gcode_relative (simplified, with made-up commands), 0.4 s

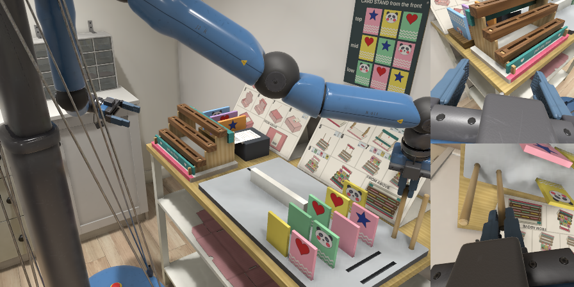R 526 -675 165, 24 8 -97, -31 95 0, 11. L 332 312 119, 60 -76 -25, -80 -57 -19, 94. Base. Camera -318 -932 666, 59 67 -44, 75 -66 -1

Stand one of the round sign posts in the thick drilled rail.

T1 G91 G1 X0.1 Y0.0 Z9.2 A0.0 B0.0 C0.0 S7.6
